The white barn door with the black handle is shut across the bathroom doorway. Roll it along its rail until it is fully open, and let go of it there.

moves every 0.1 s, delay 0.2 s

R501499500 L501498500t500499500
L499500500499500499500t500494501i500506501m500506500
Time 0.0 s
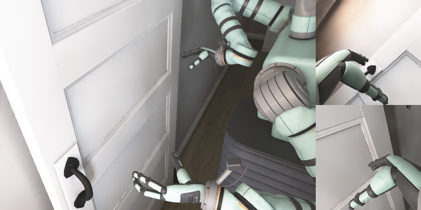C536 R525611468410541486485500599080t513490603i518589604m503590605e559561513 L498612345444498583583498556081t513510603i518411604m503411605e610637334

L495502500497500498500t500489501i500511501m500512500
L489504499494500497500t500485501i500512501m500512500
L483506498492499495500t500487500i500511500m500512500
L478508498490499493500t500489500i500511500m500512500
L474511498487499491500t500489500i500511500m500512500
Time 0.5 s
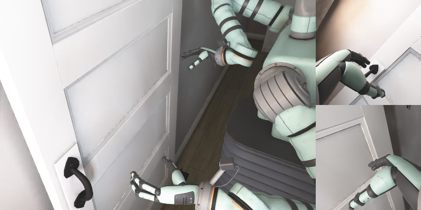C536 R525611468410541486485500599080t513490603i518589604m503590605e558561513 L492615345444508582582498557060t513496605i518424606m503423605e607633327

L471512499486499491500t500494500i500509500m500507500e469484474
L471513499486499491500t500495500i500505500m500505500e465490480
L471514500485499490500t500497500m500502500e464494484
R502498501 L471514501485499490500t501484497i500510498m500506499
L472514503485499490500t500499500i500503500m500501500
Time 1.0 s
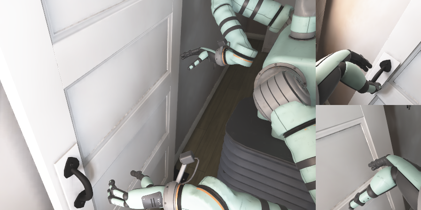C536 R525611468410541486485500599080t513490603i518589604m503590605e558561513 L476624344447538576582499558038t513486605i518436606m503435605e590625314

L473515505485499491500i500499500m500501500
L476515506487499492500
L481513507489499493500
L487510507491499494500t500501500
L492507507493499496500
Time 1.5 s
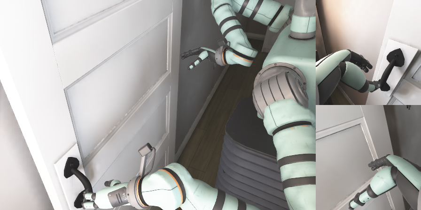C536 R525611468410541486485500599080t513490603i518589604m503590605e559560513 L462633346455563563581500559035t513484605i518437605m503437605e570622310

L497504505496499497500
L500500502
L501498501500500500500
hold
hold
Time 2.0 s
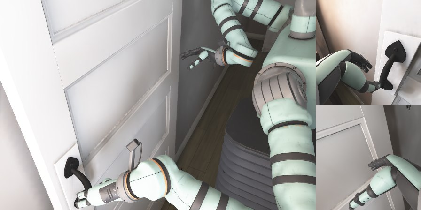C536 R525611468410541486485500599080t513490603i518589604m503590605e559560513 L459636348457570558580500560035t513484604i518437605m503437605e565621310

hold
hold
L503497500
hold
L502497501
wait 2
L499502503t500498500i500502500m500501500
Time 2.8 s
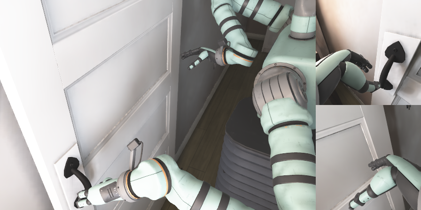C536 R525611468410541486485500599080t513490603i518589604m503590605e559560513 L460636348457569558580500560035t513484604i518437605m503437605e565621310

L497506507t500494499i500504499m500502499
L494509510t500498500i500502500m500502500
L492513513t500493499i500504500m500502500
L491514514t501483496i500511498m500506499
L492514514t500497500i500504500m500504500
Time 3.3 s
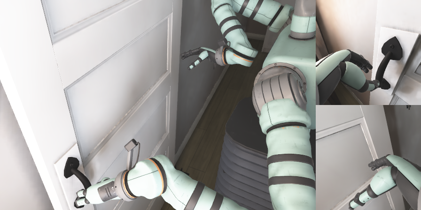C536 R525611468410541486485500599080t513490603i518589604m503590605e559560513 L457641352457569558580500560029t513481604i518440605m504439605e562625312

L494511511t500499501i500503500m500504500
L496507508t500507502i500497501m500503501
L498503505m500504501
Lt500496499i500503500m500501500
Lt502479493i499514496m500505497
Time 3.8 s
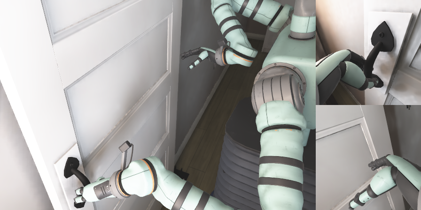C536 R525611468410541486485500599080t513490603i518589604m503590605e559560513 L453647357457569558580500559021t513478605i518443605m504445605e558630316

Lt502474490i499517494m500507496
Lt503472487i499518492m500509496
Lt503477487i500513493m500511495
Lt502480488
Lt502478488i499514494m501513495
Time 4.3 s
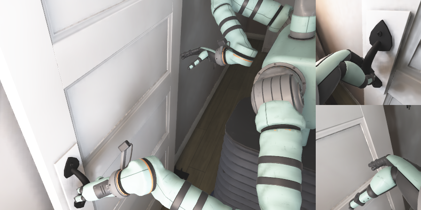C536 R525611469410541486485500599080t513490603i518589604m503590605e559560513 L452647358457569558580500559000t514463600i517456602m503447604e557630316

Li497512494
Li496512495m501514495
Lt503476486i498515492m500514494
Lt504475485m499512495
L503498497i499516491
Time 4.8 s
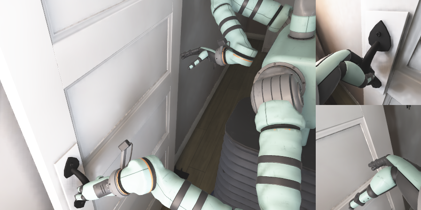C536 R525611469410541486485500599080t513490603i518589604m503590605e559560512 L452647358457569558581500559000t513462601i517457602m505450604e557630316

L505498500501500500500t505475485i499517491
L507498504502501501500m501512494
L511498511502501502500m501513494
L515498519503501502500t506479487i498519490
L520498531505503503500t505481488i498520490m500511495
L525497541506503505500
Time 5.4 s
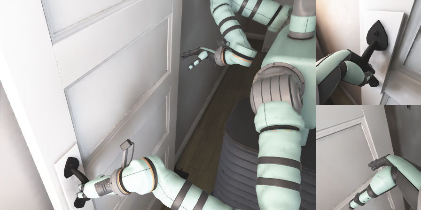C536 R524611468410541486484500599080t513490603i518589604m503590605e558560512 L453647361456567560581500559000t512455598i519454603m504452604e559633317

R505499505 L529497550507503506500
R505499505 L532498556507504507500
R504498503 L532498556508504507500
L530498553509503507500e517531533
R502498498 L529498549510503507500t505481487m500510495
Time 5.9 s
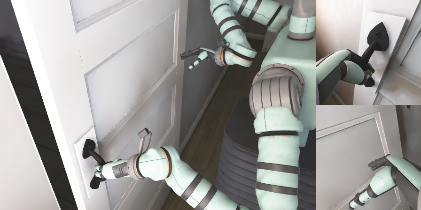C536 R525611469410541486485500599080t513490603i518589604m503590605e559560513 L464646383457555571585499552000t513454598i518452604m504453604e565646328

L528499547510504506500i498522489m500510495
L527499546510504506500t505480486
L528498547510504506500m500510495
L529498550510504506500e523516540
L530498552510504505500t504481487e521512534
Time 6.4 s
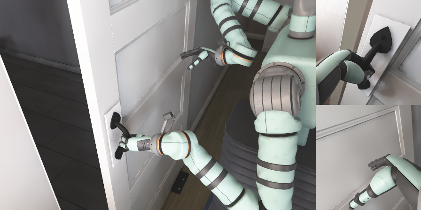C536 R525611468410541486485500599080t513490603i518589604m503590605e558560512 L477646411458537583589500546000t513454599i519453604m504455604e574659348

L530498550509503505500e514508525
R504498502 L528498547507502504500i497523488e507505519
L524498539i497524488e503504516
L520498529502500501500i497523488e500503513
L515498518t505481487e497502507
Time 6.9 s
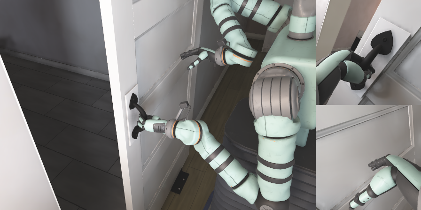C536 R525611469410541486485500599080t513490603i518589604m503590605e559560512 L489645437461522590592500540000t513454598i519453604m504457603e579663361

R501498497 L511498509t505480486i497522489e496501502
L506498500t505479486
L504498495
hold
Lt505479485m501507496
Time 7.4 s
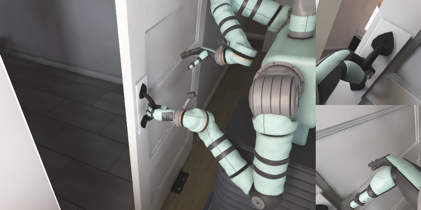C536 R525611469410541486485500599080t513490603i518589604m503590605e558560512 L494645446462521590592500539000t513455599i519454604m504458603e577664364

Rt500501501i500499501m500498500 Lt504481488i497519491m500506497
Rt500507501i500493501m500493500 L503498494t501492496i499509497m500503499
Rt500511501i500488501m500488500 L503498493t499500500i499500500m499500500e497498493
R502498498t500514501i500490500m500488500 Lt500501500i499499500m500498500e495498490
Rt500513500i500494499m500488500 Lt500501500i499499500m500497500
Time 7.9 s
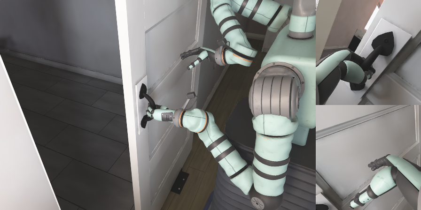C536 R525611469410541486485500599078t513494604i518584606m503585605e558560512 L494645446462521590592499539000t513455600i520453605m503458603e576664362

Rt500512500i500493499m500488500 L502498495t499502500i500500499m500497500
Rt500512500i500490500m500488500 L502498496t499505500i500498499m500495500
Rt500506500i500489500m500495500 Lt499517502i500491499m500487501
Rt500504500i500496500m500495500 L502499497t499527502i500484499m500483501
Rt500499500i500499500m500499500 L502499496t500525503i499487500m500484502e498499494
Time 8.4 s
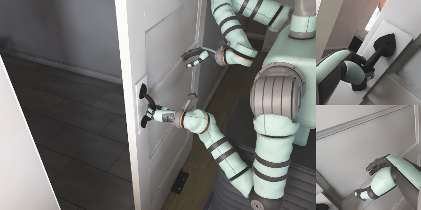C536 R525611468410541486485500599046t513511605i518571606m503568605e558560512 L494645445461521590592500540000t513460601i519449605m503454603e575664361

R501499500t500507499i500496499m500496499 L503498496t500513502i499495500m500491501e499498494
R499502496500500499500t500499500i500498500m500499500 L504499492m500497501e507498495
R496505492501499497500t500505500i500496500m500498500 L506499487e512496490
R492510486501499495500t500499500i500499500m500500501 L507500478
R488513481501499493500 L506501470
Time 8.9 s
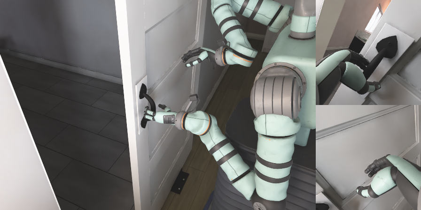C536 R524612467410542486484500599035t513516604i518564605m504563605e557562511 L496646441461521590592500540037t513485604i518436605m503436605e578662357

R484519475502498491500i500501500 L504505461
R481523471502498490500 L500508453
R479525470502498489500m500500499 L496509451
R477525471502497488500 L493510452e509473464
R479524477502497489500e495541488 L491510458
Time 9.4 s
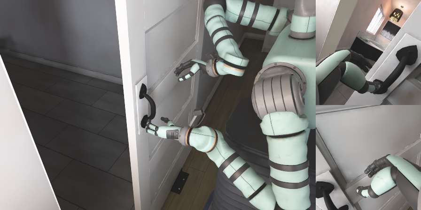C536 R515623455419556486483500598035t513516604i518563605m504563606e552577503 L497649421461521590592500540036t513485604i518437605m503437605e587651337

R482520484501498492500e498540491 L491509466
R485515490500498494500e500530493 L493507475
R489511494500498496500e502524497 L495505482
R495505497e502515498 L497502490
R500501500e501506499
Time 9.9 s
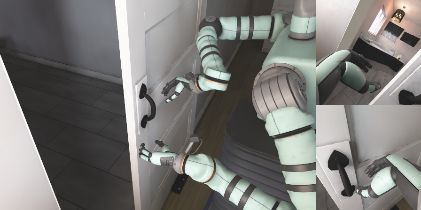C536 R505635444430570485479500598035t513515604i518563605m504563605e550594498 L492654401461521590592500540036t513485604i518437605m503437605e589642327

R501499501500500500500e500502500
hold
hold
hold
hold
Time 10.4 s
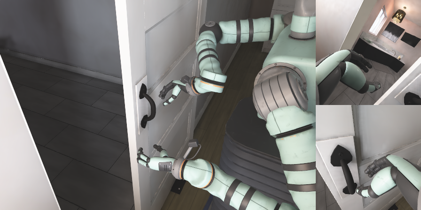C536 R504636444431571485479500598035t513515604i518563605m504563605e551596498 L491655400461521590592500540036t513485604i518437605m503437605e589642327

R502498500
R503497500
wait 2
Ri500499500
R498502499t500502500i500498500
R493506497t501510499i500493499m500497500
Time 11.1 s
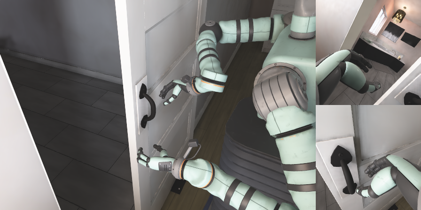C536 R504636444431571485479500598035t513515604i518563605m504563605e550595498 L491655400461521590592500540036t513485604i518437605m503437605e589642327

R489510495t500503500i500497500m500496500e502520494
R485513494t501510499i500493499e504527492
R484515494t499499500i500499500m500499500
R485515495t499502500i500496500m500496500
R488512497t499501501i500497501
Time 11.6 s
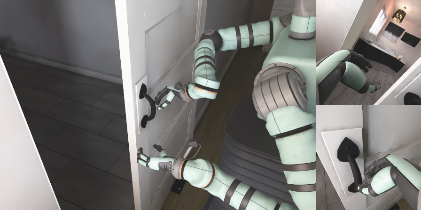C536 R497643441431571485479500598022t513523604i518556605m504560605e552606494 L491655400461521590592500540036t513485604i518437605m503437605e589642327

R492508498m500496500
R496503500t500503500i500497500m500496500
R500500500i500497499m500499500
Rt501511497i500492498m500497499
Rt500501500i500498500m500498500
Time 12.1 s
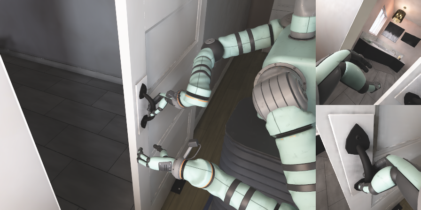C536 R492647440431571485479500598016t513525605i518553605m504555605e553611492 L491655400461521590592500540036t513485604i518437605m503437605e589642327

Rt500503501i500497501m500496501
Rt500496501i500498501m500501501
Ri500496500
Rt500497500i500494500
Rt500503499m500498499
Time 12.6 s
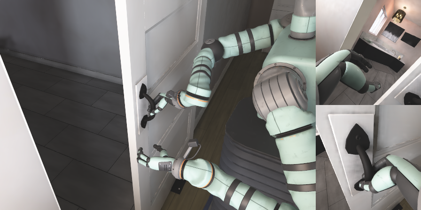C536 R492647440431571485479500598011t513527604i518547605m504555606e553611492 L491655400461521590592500540036t513485604i518437605m503437605e589642327

Rt501518494i499490495m500493497
Rt503530486i498480488m500488495
Rt505534481i498476485m500487494
Rt504531482i499482489
Rt503528483i498485491m501488494
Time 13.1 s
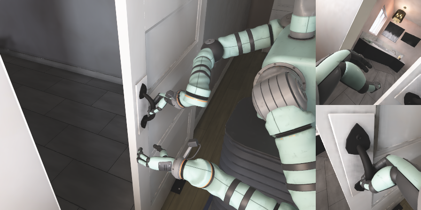C536 R492647440431571485479500598000t514534602i518540603m503551604e553611492 L491655400461521590592500540036t513485604i518437605m503437605e589642327

Ri499484491m501487494
Rt504528483
Rm501486494
hold
R505498502
R507498505
R509498509
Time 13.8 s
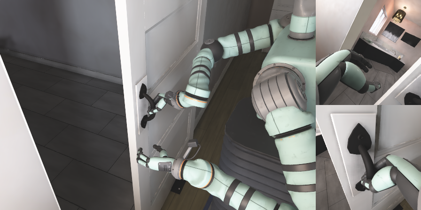C536 R492647440431571485479500598000t513535602i517541603m504551604e553611491 L491655400461521590592500540036t513485604i518437605m503437605e589642327

R512498516e503504516
R515498524499500501500e506507523 L503497501
R520498532t504530482i499481489m499489495e508504531
R523498539499501502500
R526498546
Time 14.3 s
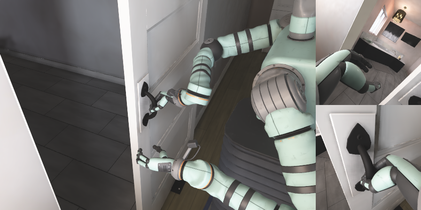C536 R494647444431570485478500598000t514533602i517540603m505549604e554612497 L491655399461521590592499540036t513485604i518437605m503437605e589642327

R528498549499501502500
R529498551499501502500
R529498551499501502500
R528498550499501502500e530499545
R528498548499501502500e535499544
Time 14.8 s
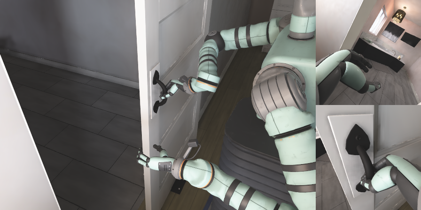C536 R506647470428567484479500598000t514534602i517540603m504549605e566613525 L491655400461521590592500540036t513485604i518437605m503437605e589642327

R528498548499501502500e542501541 L502498500
R527498548500501502500i498480488m500488494e548501539
R528498549500501502500e552499536
R529498550499501502500e556497533
R529498551499501502500e560492530 L502498501
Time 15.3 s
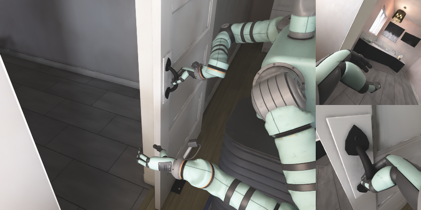C536 R518647495425564484479500598000t513534602i517541603m503549605e589613547 L491655399461521590592500540036t513485604i518437605m503437605e589642327

R529498551499501502500e561487525
R529498551499501503500e561482519
R529498551
R529498550500501502500
R529498549500501503500e550467504
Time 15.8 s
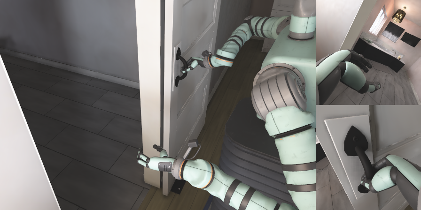C536 R530647521422561484480500598000t513534602i518540603m503548605e620605559 L491655400461521590592500540036t513485604i518437605m503437605e589642326

R528498547499501503500
R527498545
R525498540500501501500t506530483i498479487m501490495
R522498535500501502500
R519498528
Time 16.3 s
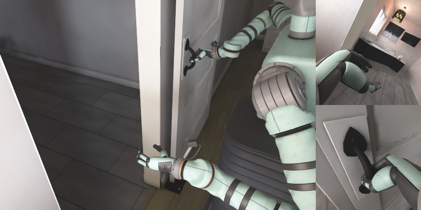C536 R542647546420558484481500598000t513535602i518541604m503548604e642590559 L491655400461521590592500540036t513485604i518437605m503437605e589642327

R516498523500501501500t506527484i498476485
R513498516
R511498511500501500500t507525485i498474484
R509498507 L501498499
R507498504i498473484
